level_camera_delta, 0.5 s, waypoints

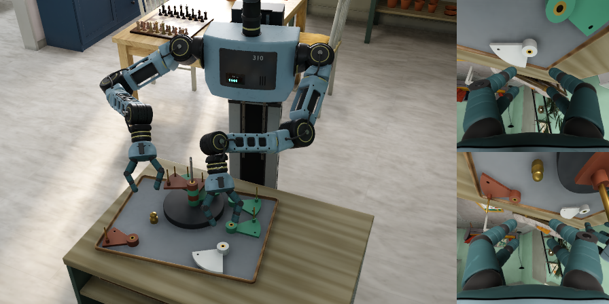R -254 934 1102, 11 71 -70, 99 0 15, 48, tips 19 -32 131, 19 32 131, -19 32 131, -19 -32 131. L -22 977 1005, 12 76 -63, 98 0 19, 48, tips 18 32 131, 19 -32 131, -19 -32 131, -19 32 131. Base. Camera 1889, -1 59 81, 100 1 0

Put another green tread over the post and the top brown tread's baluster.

R500500500500500500501t500499500i500500500m500500500r500501500 L510501576519441508500i500499500m500500500r500500500
